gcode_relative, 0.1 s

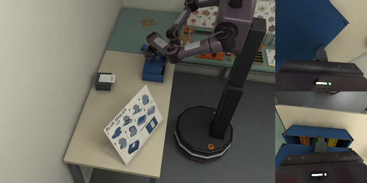R 430 -42 916, 27 3 -96, -26 96 -5, 0. L 555 -24 941, 22 -16 -96, 81 58 9, 0. Base. Camera 216 1504 2382, 18 -63 -76, -96 -27 0

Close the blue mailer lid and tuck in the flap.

T1 G91 G1 X0.1 Y0.3 Z0.2 A-0.1 B0.3 C0.0 S0.0
T2 G91 G1 X-0.3 Y-0.2 Z0.3 A0.0 B0.0 C0.0 S5.0
